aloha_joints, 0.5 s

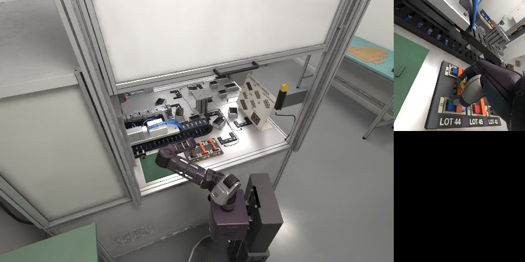R joints 111 15 103 121 -62 -40 -62, 225 -562 64, 1 0 -100, -3 -100 0, 18, tips 12 15 104, 15 55 105, 6 36 62, -8 34 56, -18 33 50. Torso joints 603. Base. Camera 200 480 1252, -2 -72 -69, -100 3 0
[1.934, 0.254, 1.800, 2.107, -1.091, -0.704, -1.089, 0.23, 0.012, 0.015, 0.104, 0.015, 0.055, 0.105, 0.006, 0.036, 0.062, -0.008, 0.034, 0.056, -0.018, 0.033, 0.050, 0.603, 0.000, 0.000, 0.000]

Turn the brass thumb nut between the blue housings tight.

[1.930, 0.276, 1.786, 2.111, -1.082, -0.715, -1.111, 0.33, 0.012, 0.015, 0.104, 0.011, 0.069, 0.105, 0.006, 0.036, 0.062, -0.008, 0.034, 0.055, -0.018, 0.032, 0.050, 0.603, 0.000, 0.000, -0.003]
